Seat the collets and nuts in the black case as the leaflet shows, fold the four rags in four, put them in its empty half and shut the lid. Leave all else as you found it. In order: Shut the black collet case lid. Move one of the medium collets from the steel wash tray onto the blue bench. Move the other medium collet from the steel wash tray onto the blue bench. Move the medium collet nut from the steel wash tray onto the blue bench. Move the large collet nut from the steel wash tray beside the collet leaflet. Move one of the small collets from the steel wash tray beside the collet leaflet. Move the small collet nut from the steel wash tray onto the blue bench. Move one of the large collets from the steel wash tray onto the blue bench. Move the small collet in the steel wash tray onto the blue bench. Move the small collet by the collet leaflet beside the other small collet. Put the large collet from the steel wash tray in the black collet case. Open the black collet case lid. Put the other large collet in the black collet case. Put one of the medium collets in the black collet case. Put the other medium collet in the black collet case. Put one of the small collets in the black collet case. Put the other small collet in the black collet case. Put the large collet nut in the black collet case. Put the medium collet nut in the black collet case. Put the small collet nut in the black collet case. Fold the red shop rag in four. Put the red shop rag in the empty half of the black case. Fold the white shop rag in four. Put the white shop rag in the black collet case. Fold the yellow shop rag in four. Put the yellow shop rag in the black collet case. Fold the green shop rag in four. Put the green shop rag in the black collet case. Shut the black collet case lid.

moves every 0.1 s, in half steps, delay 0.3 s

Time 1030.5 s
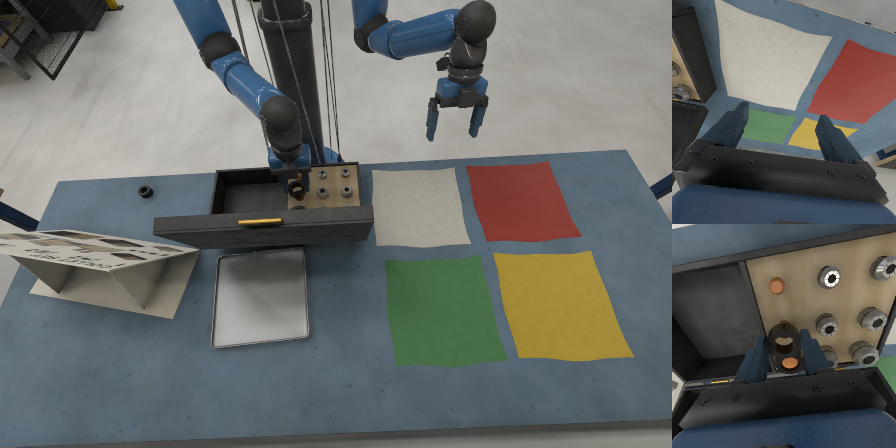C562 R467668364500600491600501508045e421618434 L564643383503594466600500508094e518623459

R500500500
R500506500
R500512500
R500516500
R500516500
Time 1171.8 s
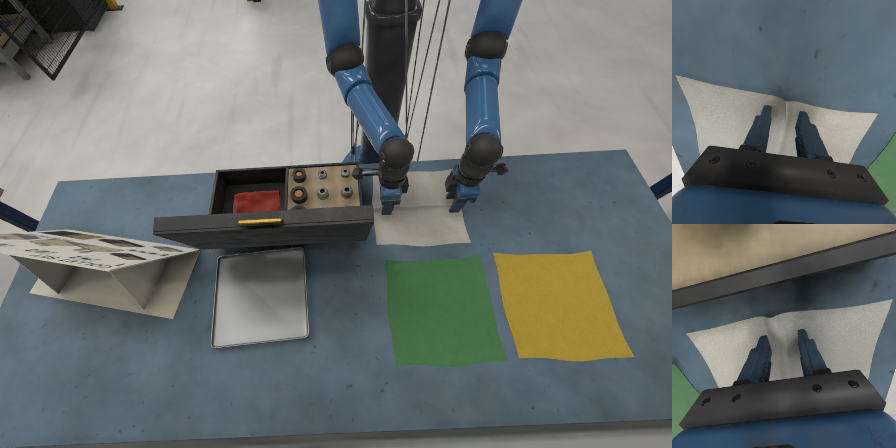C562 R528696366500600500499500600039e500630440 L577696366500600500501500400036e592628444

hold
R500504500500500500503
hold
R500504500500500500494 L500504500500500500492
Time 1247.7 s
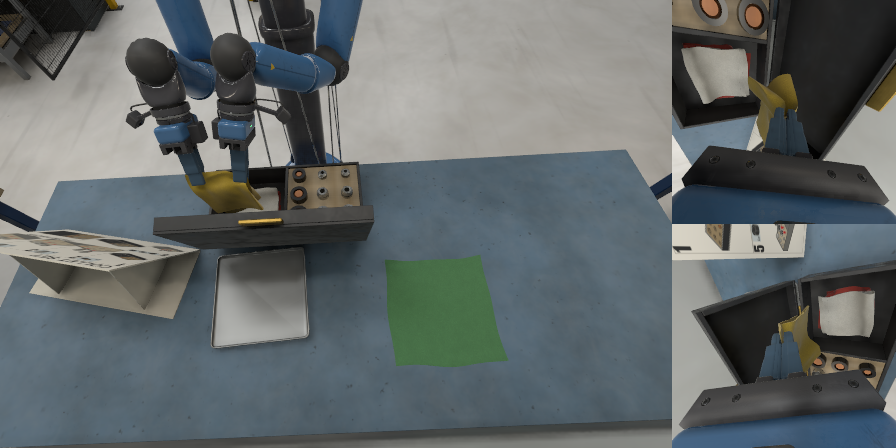C562 R417634345508587452496548587004e404632436 L439633346485586451504451413005e488626430

hold
hold
hold
hold
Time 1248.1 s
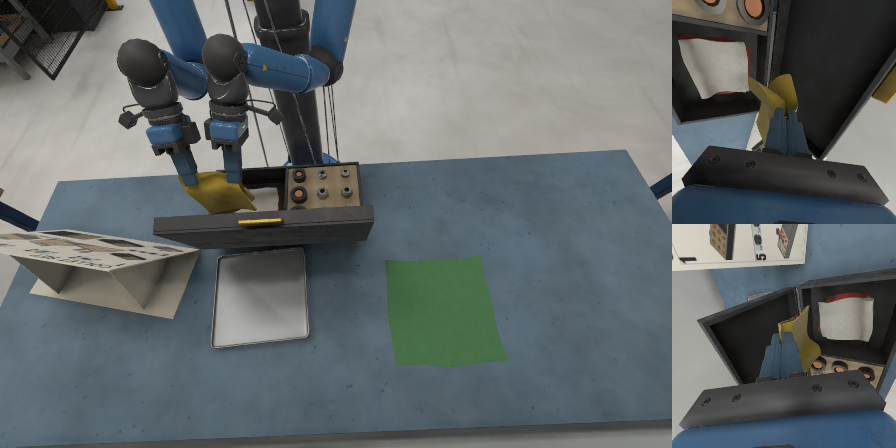C562 R416634345508587452496548587004e402632435 L439633346485586451504451413005e487626430

hold
hold
hold
hold
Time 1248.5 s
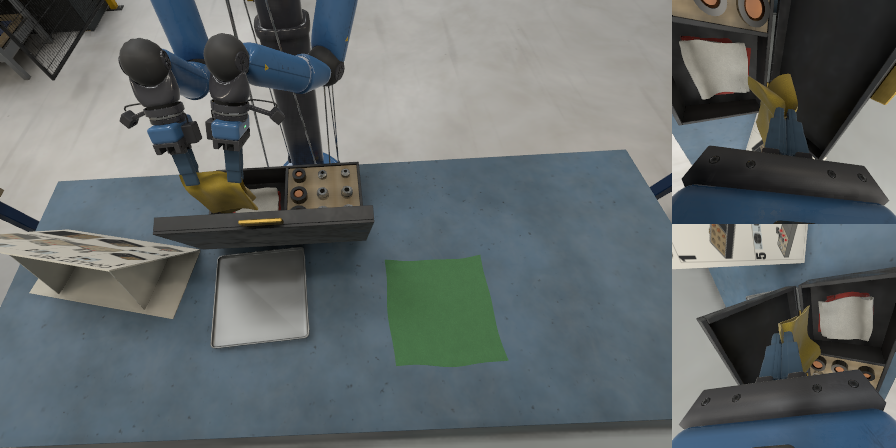C562 R416634345508587452496548587004e402632435 L439633346485586451504451413005e487626430

R506514502 L506514500498502500500
R512530503498502500500 L512532501
R514540505496504500500 L516542501496502500500
R516542505494504500500 L516544503496504500500
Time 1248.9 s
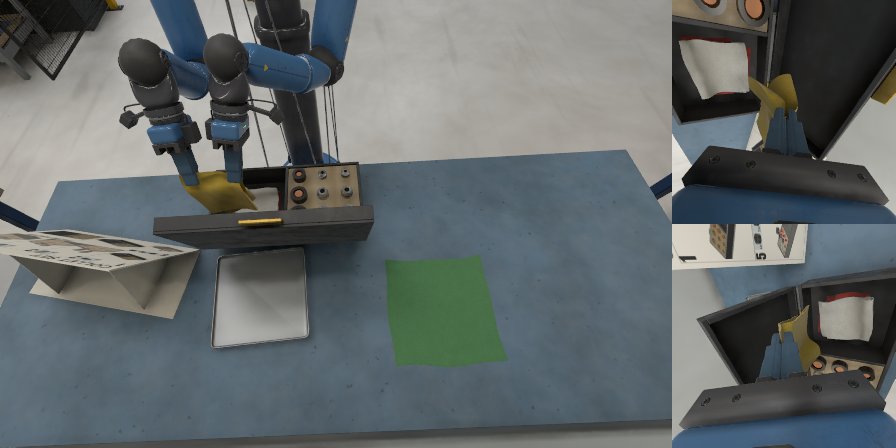C562 R417635345508587452496548587004e402632436 L439634346485586451503451413005e487626431

R518542505 L518546503496504502500
R516544505496504500500 L518546501496504502500
R512544501494506502500 L512546495494506500500
R510544499494508502500 L507546491494508500500
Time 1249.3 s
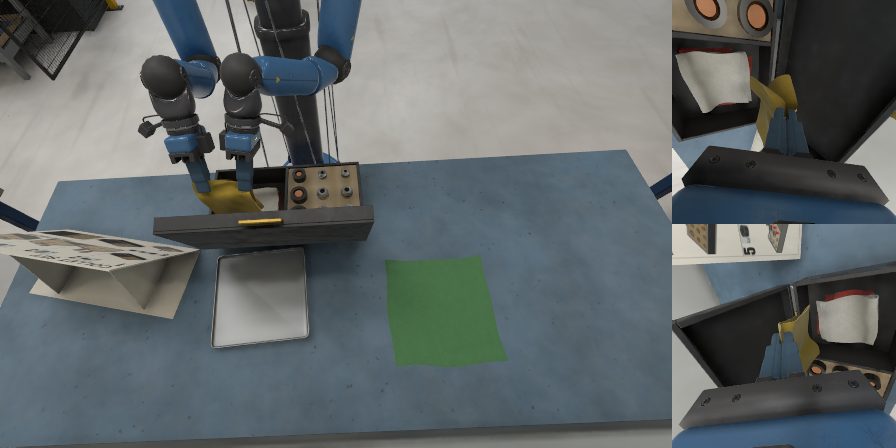C562 R420644346507586449498551586004e402633444 L443644347484584449501449414005e493629437

R504544496494510500500 L503546488494510500500
R502544494494510500500 L503544486494512500500
R500540496496510500500 L501536490494510502500
R500532500496508500500 L500528498496506502500
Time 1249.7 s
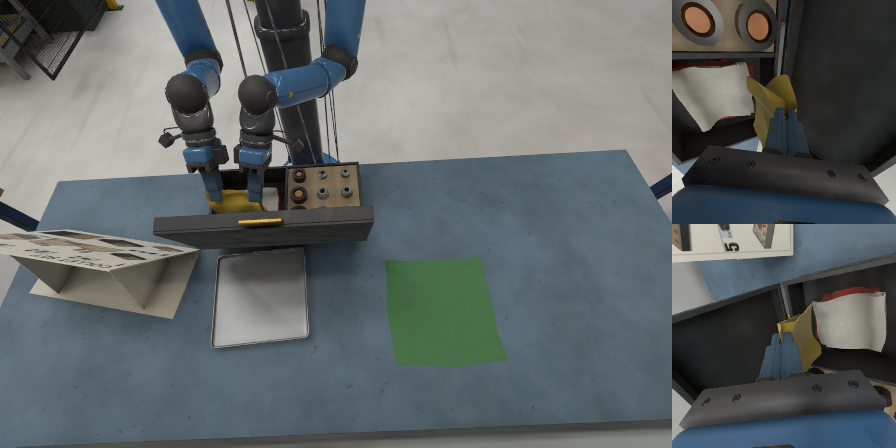C562 R422654346503584445503555584004e400633450 L445655345481582447496445416005e496631441

R501522510496502500500 L499520512498500500500
R498516520498494500500 L498514526500494500500
R495516532500490500500 L497514538500490500500
R495520540500488500500 L497518544500490498500
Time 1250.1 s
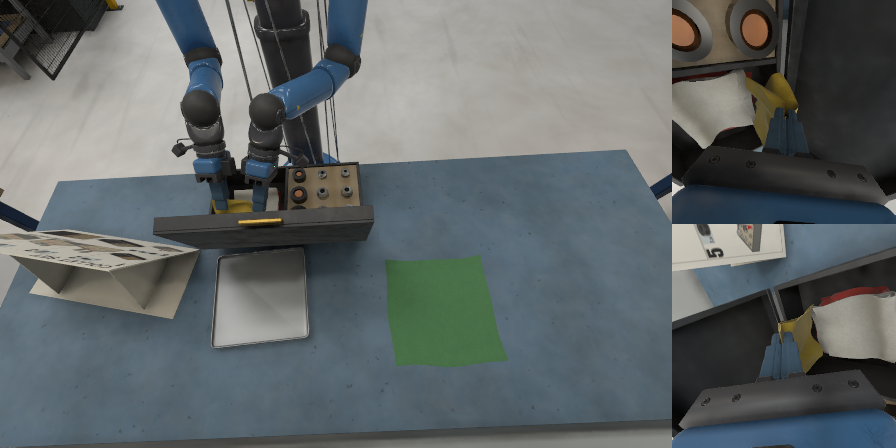C562 R423662346500582443507557582004e399633454 L445662344478581445493443418005e498632444

R497524540502488500500 L496520546502490500500
R497526540504490500500 L497524544504490500500
R497528540506494498500 L497528542506494500500
R495530538508496499500 L497530542506496500500
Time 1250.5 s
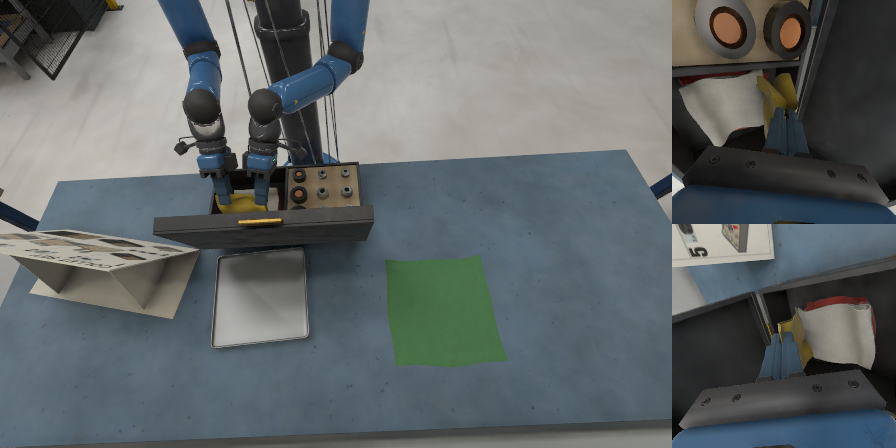C562 R422666354505582444500556583004e397633463 L444666354482581444499443418005e501633450

R495532538508496501500 L497532542508496501500
R495534538508498501500 L497534540508498499500
R497532536508500501500 L497534538508500499500
R498528530506500500500 L497532532508500501500
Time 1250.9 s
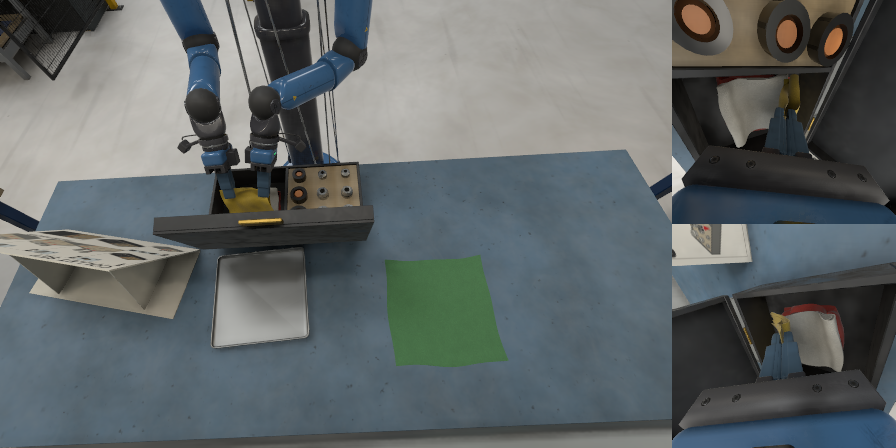C562 R421674364507586449496551586004e395631470 L443673364485584448504448415005e504633455

R498524524506500500500 L498526524506500500500
R499518516 L499518518504500500500
R499510510502500500500 L499510510
hold
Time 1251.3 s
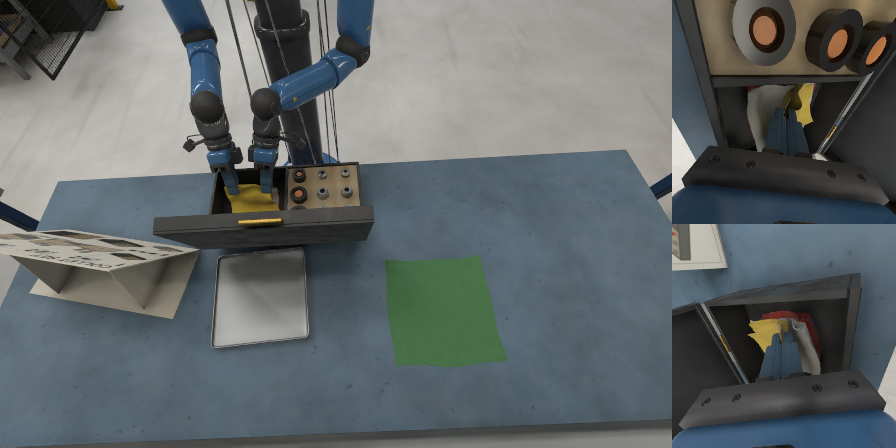C562 R420680370507588453496548588004e393630474 L443679370485586452504452412005e506633457

hold
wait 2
R500502504500498500500 L499500508500498500500
R501502510500496500500 L499502514500496500500
R501502510500496500500 L501502514
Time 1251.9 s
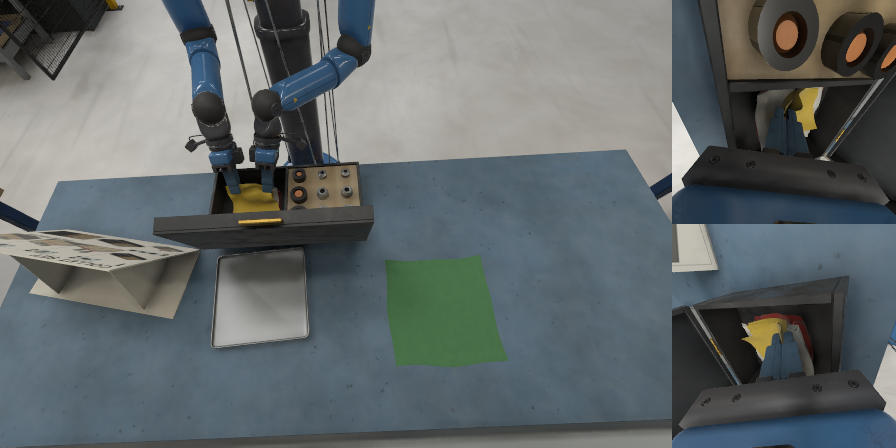C562 R420681371507588453496547588004e393630475 L443681371485587453504453412005e506633458

R501502508500496500516 L501502512502498500516
L499502508
hold
hold
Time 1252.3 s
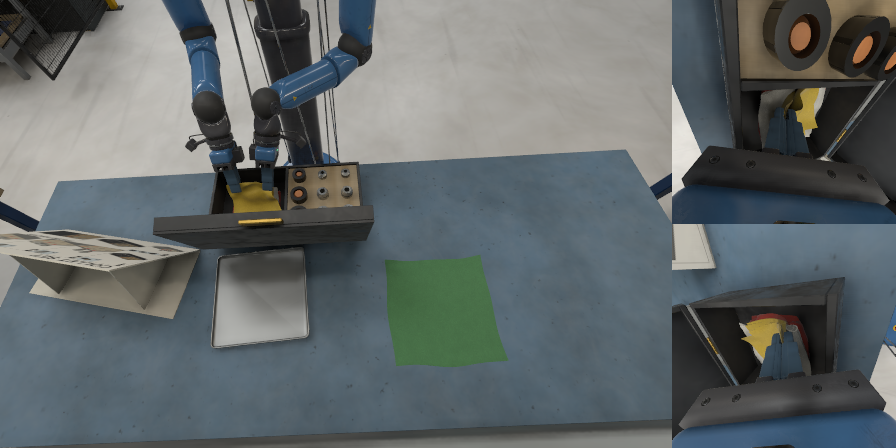C562 R420682372508588454494547588004e392629477 L443681374486587453505453412005e507633459

hold
hold
hold
hold
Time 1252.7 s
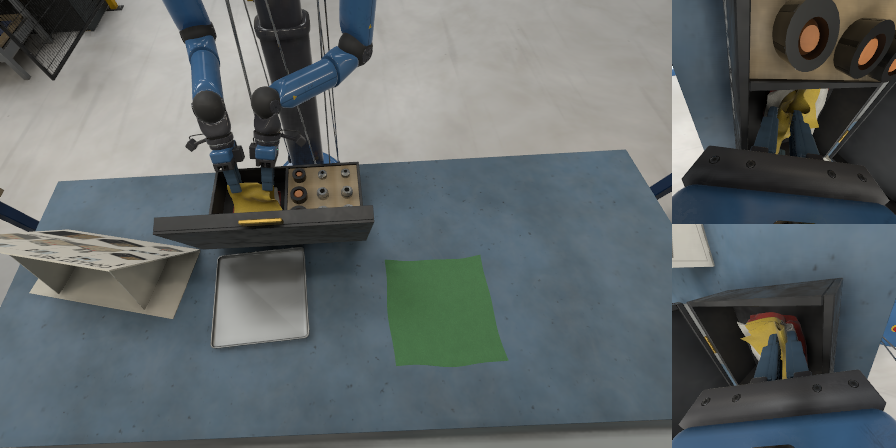C562 R420682373509588454494547588020e392629477 L443681375486587453506454412021e507633459

R499484512502500500500 L501484510
R496468520504500500500 L500468520502500500500
R490454519508500499500 L505454518506500498500
R483444513510500499500 L513444513510500497500
R482442505512502499500 L518442505512498495500
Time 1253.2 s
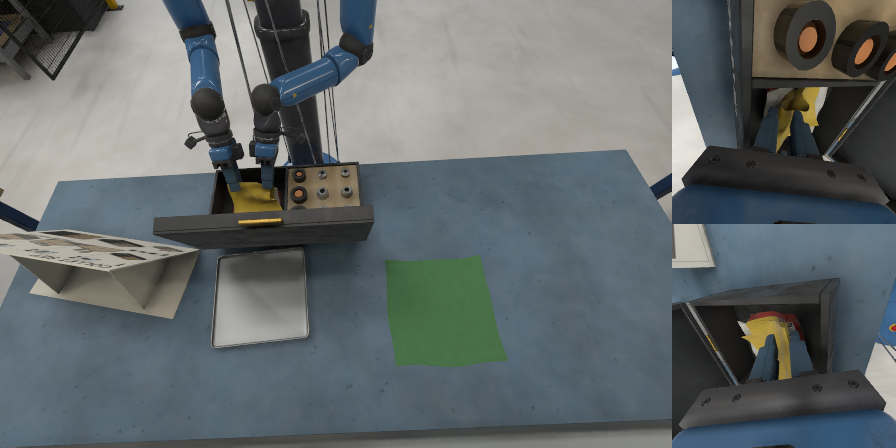C562 R420677376509589456494545589020e392629478 L443677377486588454506455411021e508633460

R482446501512502499500 L518446501514498495500
R484454499512500501500 L516454499512500497500
R486464499510500501500 L512464499508500497500
R492480499 L508480501
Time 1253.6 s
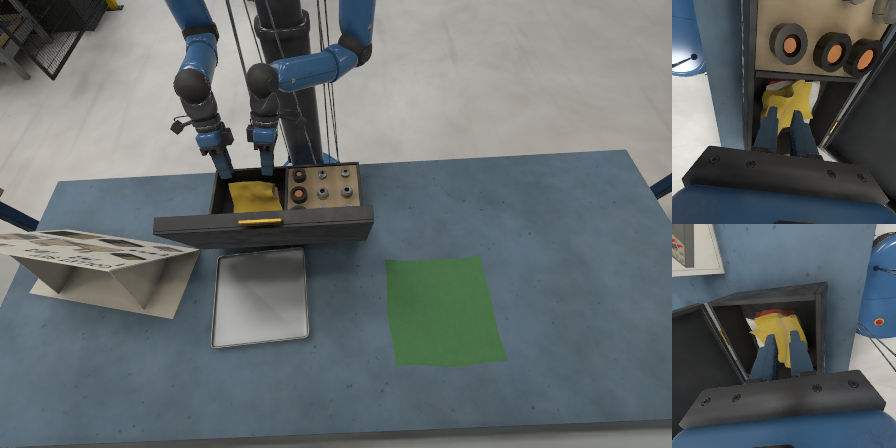C562 R416666377509592462495538592020e395630475 L446666379489592462506462408021e506633457

L502494502502500500500
hold
hold
hold
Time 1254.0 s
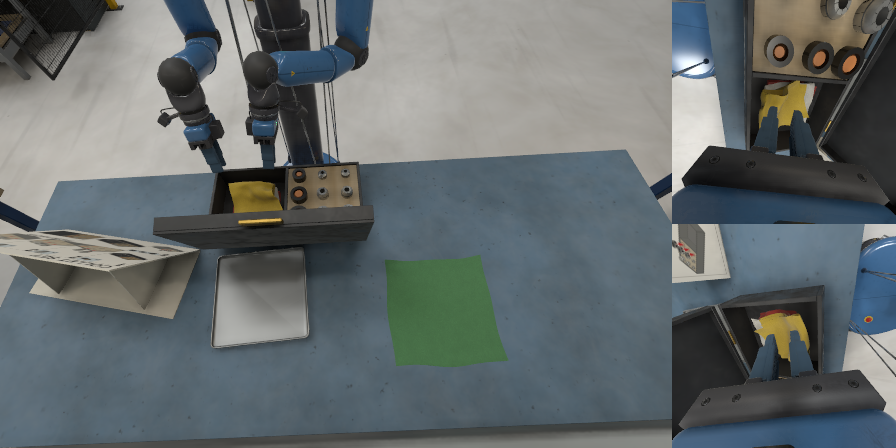C562 R414661377509594466495534594020e397631472 L448661379490593466505466406021e504633455

hold
L500500498
L500500498
R502500500
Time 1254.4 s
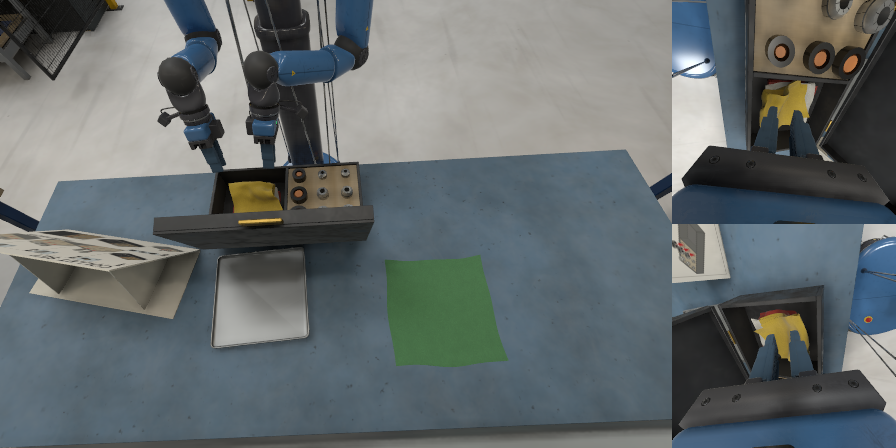C562 R414661377509594466495534594020e397631472 L448661379490593466505466406021e504633455

hold
hold
hold
L497514492506500498497
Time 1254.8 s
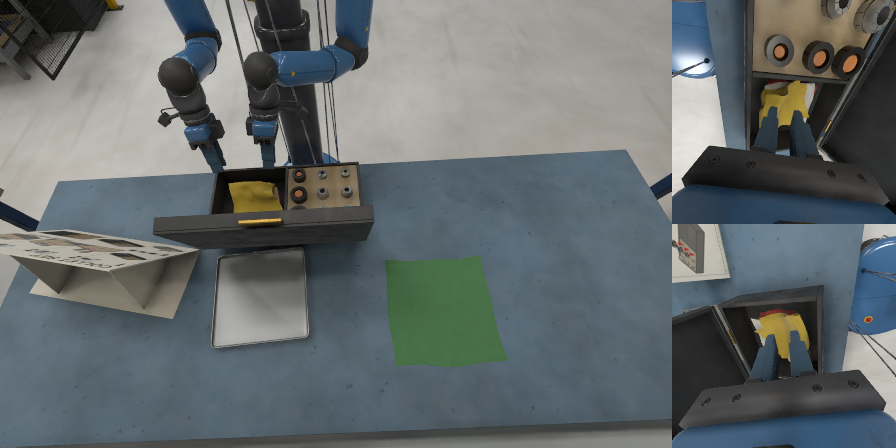C562 R415661377509594466495534594020e397631471 L448661379490593465505466406021e504633455

L493530483514500497500
L490542475518500495500
L488550473520500496500
L490552473522500496495
L492552473520500498500
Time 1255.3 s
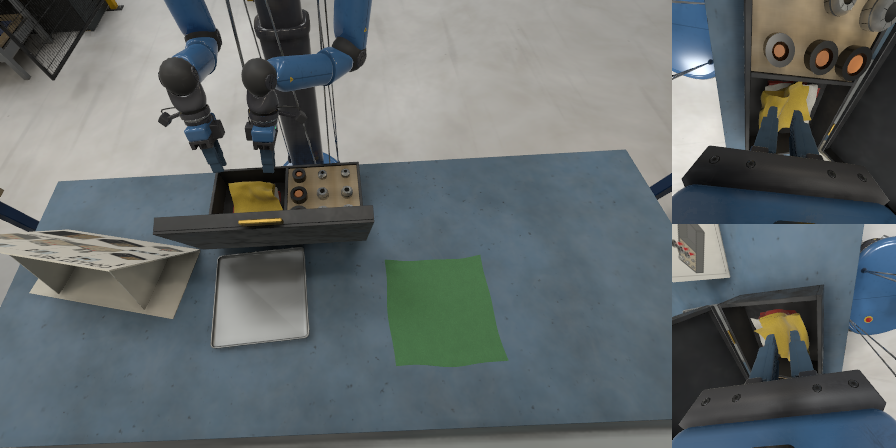C562 R415661377509594466495534594020e397631471 L447667375492596474504474403017e500633450

L496546480516500499500
L497540486512500501500
L499532484508500501500
L501528484506500500500
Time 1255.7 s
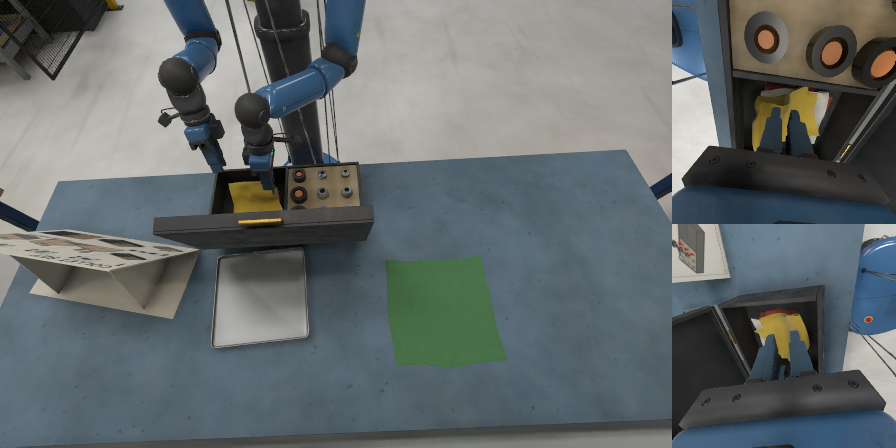C562 R414661377509594466495534594020e397631471 L445677370494599488504488401013e494631441

L501524482504500500500
L504522480504500500500
L502514478
L501508482
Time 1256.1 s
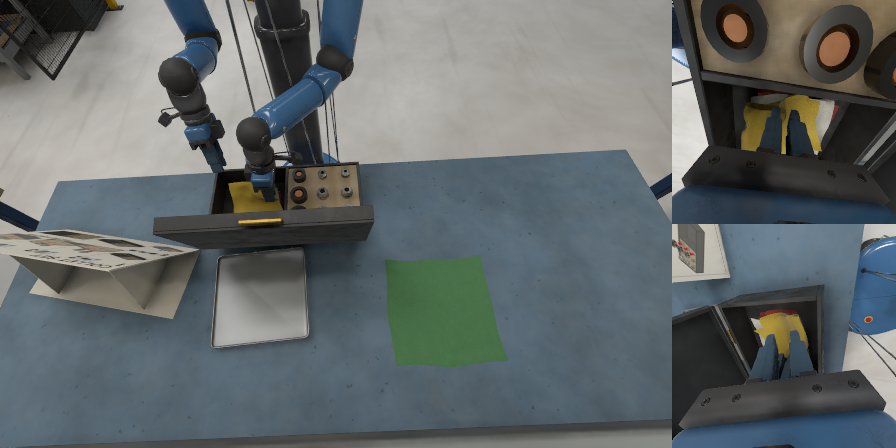C562 R415661377509594466495534594020e397631471 L445685366493600495504495400013e492629436

L501496486
L501486490496498500500
L500474496494498500500
L502462504492500499500
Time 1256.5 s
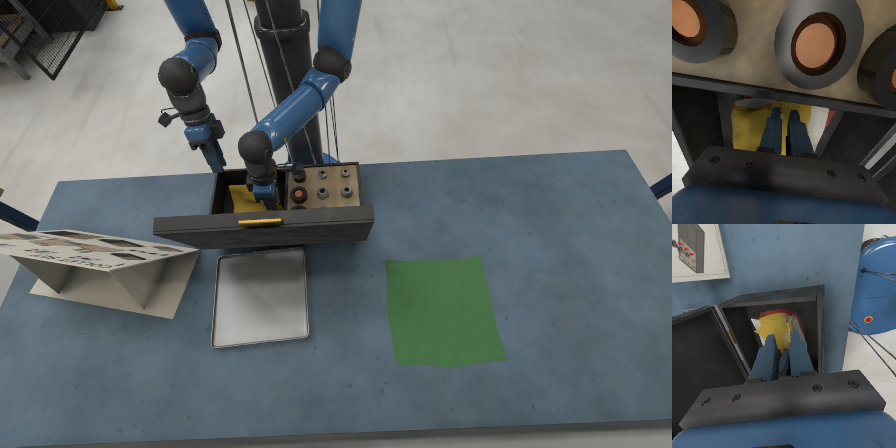C562 R415661377509594466495534594020e397631471 L445688362493600496504496400013e491628432

L505454512488502501500
L508450523484502501504
R500498500 L510448531482500501500
L510448531482500503506
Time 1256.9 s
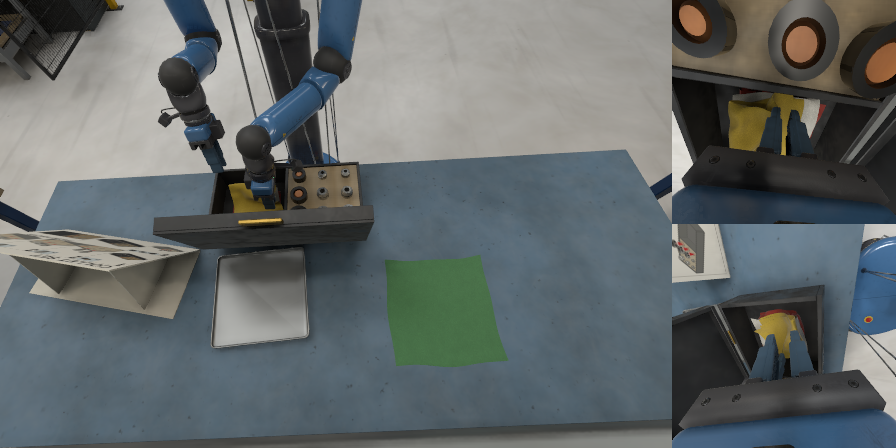C562 R415661377509594466495534594020e397631471 L445681362493599491504491401013e493629436

L510450531482500503500
L510452529484500501504
L508460525486500501500
L505470518490500501500
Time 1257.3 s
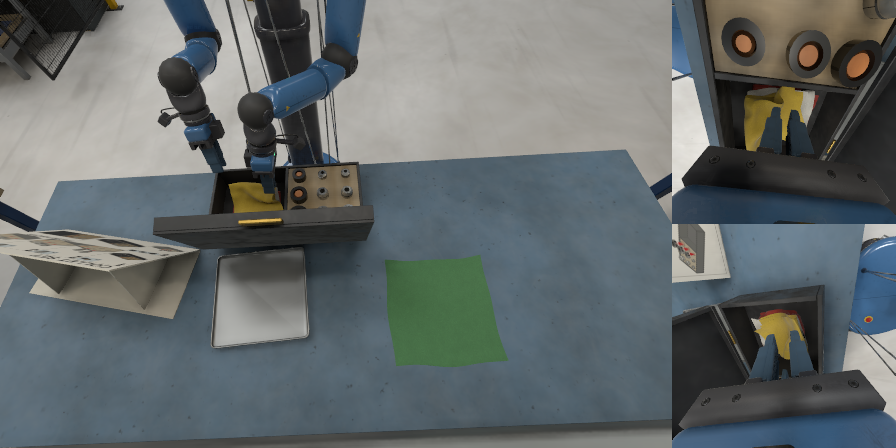C562 R415661377509594466495534594020e397631471 L448668369491596475504475403019e498632446

L503484510494500500500
hold
hold
hold
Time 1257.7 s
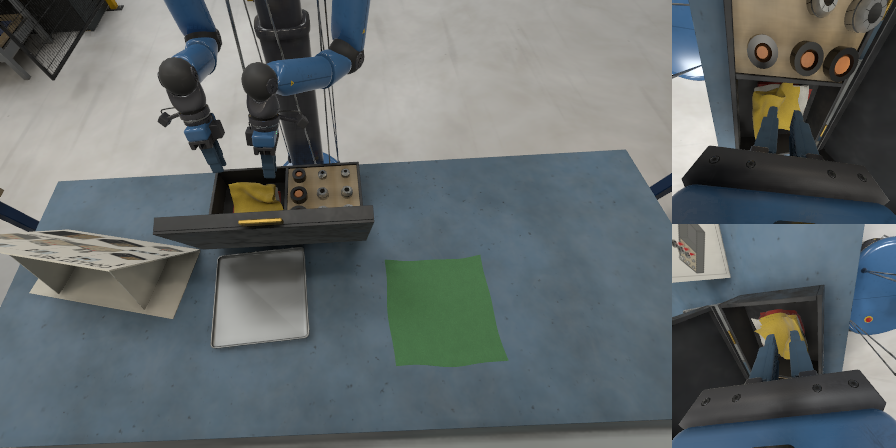C562 R415661377509594466495534594020e397631471 L449661373491594467504468405020e501633451

L500498500 B500502500
B501507499
B503515498
B505524497
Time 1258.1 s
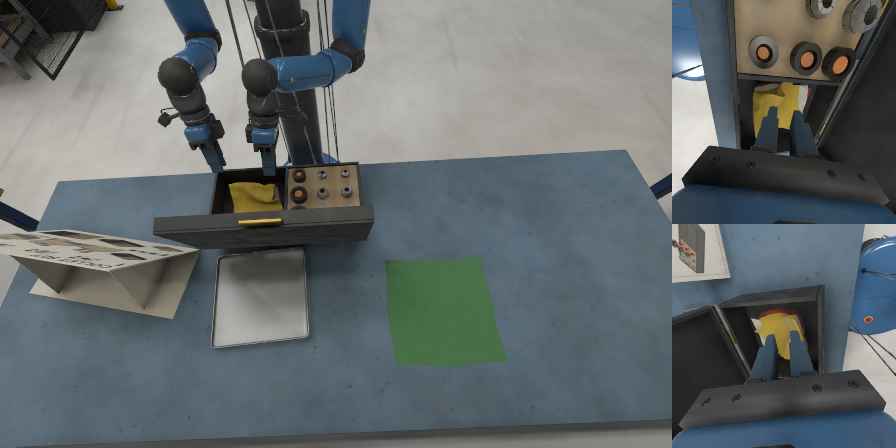C562 R415661377509594466495534594020e397631471 L449661373491594467504467406020e501633451

B506531496
B508538495
B509544495
B510550494
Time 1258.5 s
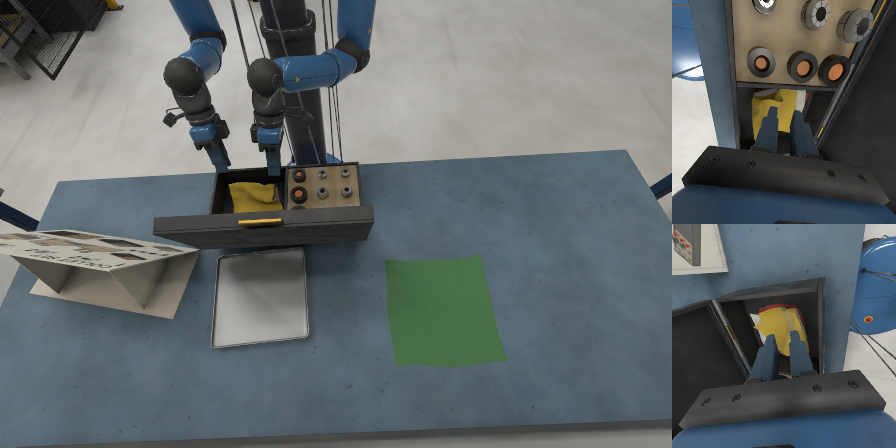C562 R421661376509594466496534594020e407631471 L456661372491594467503467406020e511633450

B511555493
L502500500 B512559492
B513562492
B513564492
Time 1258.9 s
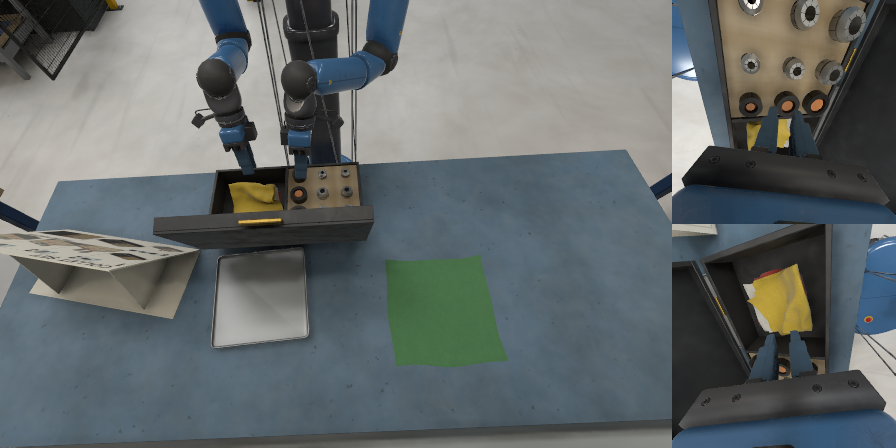C562 R441661374508594466497534594020e429631469 L475661370491594467502467406020e533633446

B514566492
B514567492
B514567491
B513565491
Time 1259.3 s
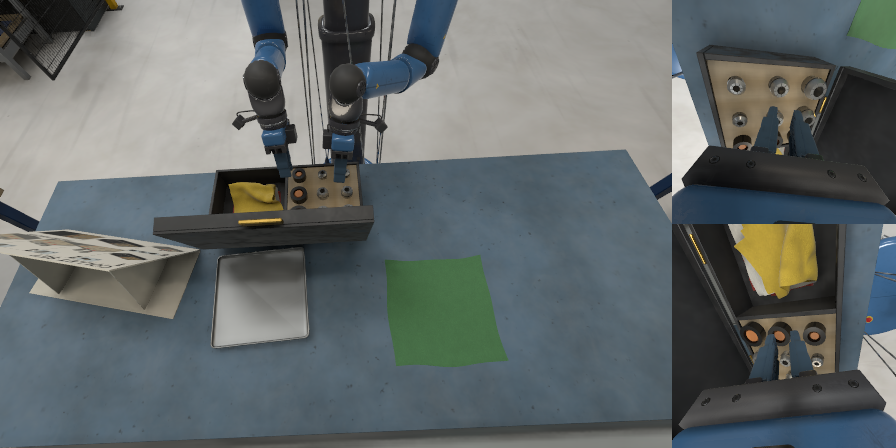C562 R467661371507594466499534594020e458631466 L501661365490594468499467405020e561633440

B513562492
B512559493
B511555493
B510551494
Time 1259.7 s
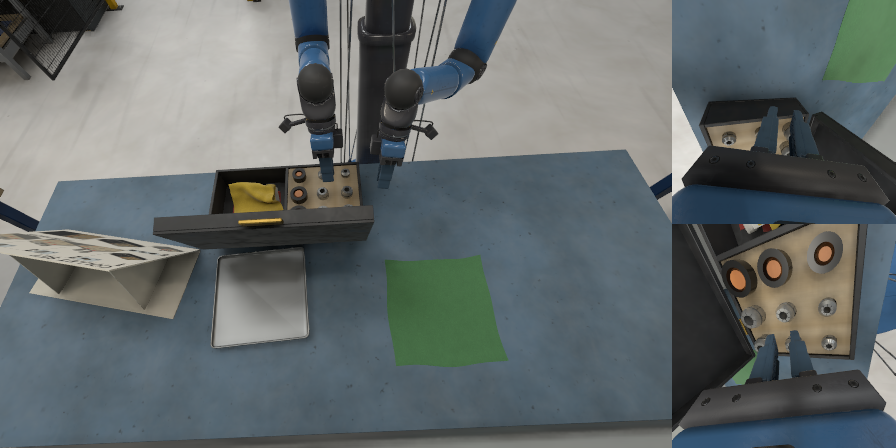C562 R498661366506594466502534594020e487631462 L532661360488594468497467406020e590633433

B509545494
B508538495
B507531496
B505525497
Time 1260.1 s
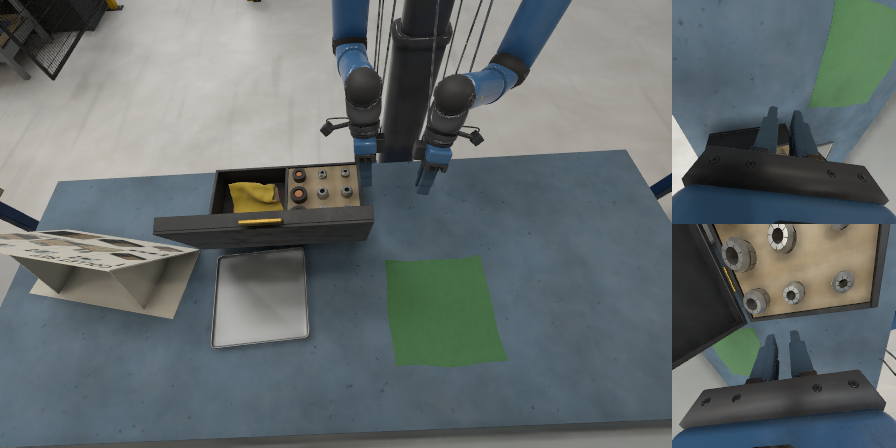C562 R517661362506594466504534594020e510631458 L551661356488594468495467406020e612633428

B503517498
B501508499
hold
hold
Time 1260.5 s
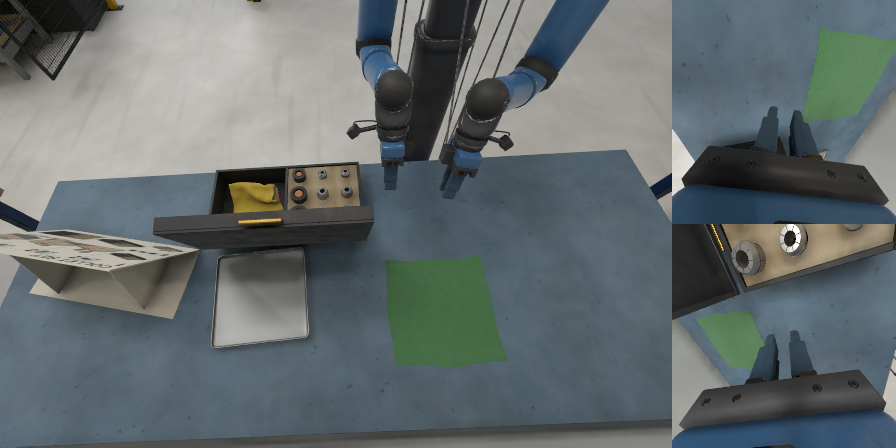C562 R529661360505594466505534594020e521631456 L563661353487594468494467406020e623633425

hold
hold
hold
hold
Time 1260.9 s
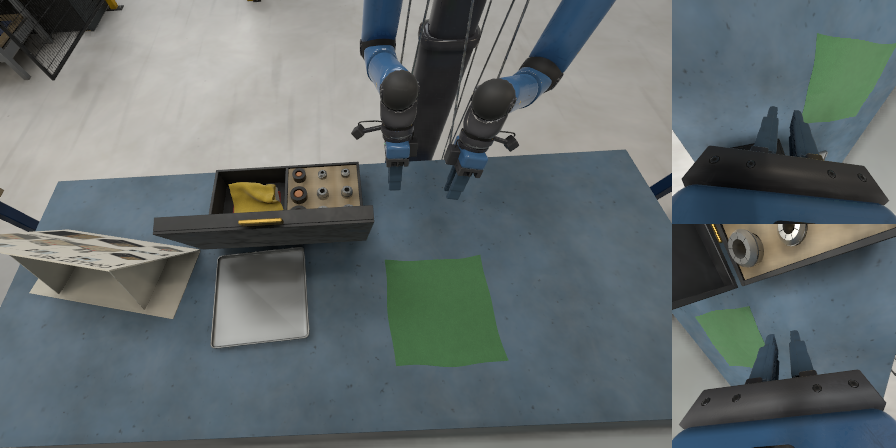C562 R529661360505594465505534594020e522631456 L563661353488594468494467406020e623633425

hold
hold
hold
R512500488500500500503 L514500494
